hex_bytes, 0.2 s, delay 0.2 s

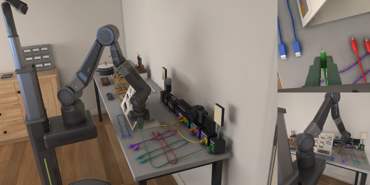R -42 739 1317, -3 94 34, 100 0 9, 10. Base. Camera 1619, -3 37 93, 100 7 0

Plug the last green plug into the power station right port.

8E8A2F83D6EE812B0FFFF800800800
